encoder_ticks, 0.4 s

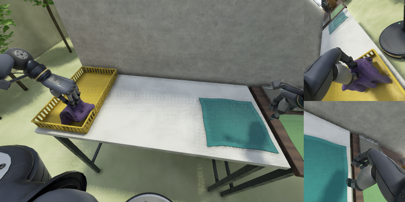R joints 105 58 -112 102 62 -60 66, 602 -311 112, 0 0 -100, 98 -20 0, 42, tips 15 18 124, 21 75 126, 4 75 125, -13 76 122, -27 78 109. L joints 73 101 -80 97 130 -79 -86, 344 488 109, 0 0 -100, -23 97 0, 6, tips 16 -33 125, 22 -54 127, 6 -53 126, -13 -48 122, -28 -49 110. Torso joints 620. Base. Camera 124 29 530, 63 25 -74, 36 -93 0
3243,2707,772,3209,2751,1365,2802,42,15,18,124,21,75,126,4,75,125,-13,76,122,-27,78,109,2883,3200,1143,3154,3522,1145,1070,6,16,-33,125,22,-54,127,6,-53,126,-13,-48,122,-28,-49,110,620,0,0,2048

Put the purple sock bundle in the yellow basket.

3242,2707,772,3209,2749,1366,2803,42,15,18,124,21,76,125,4,76,125,-13,75,121,-27,78,109,2872,3186,1068,3009,3546,1126,910,0,19,-72,106,19,-31,116,5,-40,119,-13,-48,121,-27,-49,110,621,0,0,2048
